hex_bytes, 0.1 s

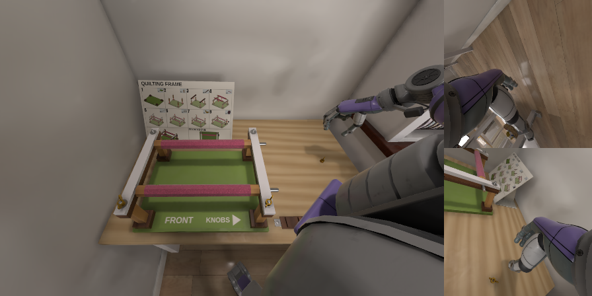R 419 371 404, 1 100 -1, -75 1 66, 42, tips 15 18 124, 24 75 125, 6 75 125, -10 40 66. L -11 842 -447, 92 40 -7, 33 -64 69, 96, tips 15 12 123, 21 -106 124, 4 -106 125, -13 -107 122. Base. Head -40 50. Camera 1325, 0 76 65, 100 0 0

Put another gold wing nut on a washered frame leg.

79D7868E77FB809800916800800800800800800800800800800800800800800800800800800000800800800800800800800800800800800800800800800800800
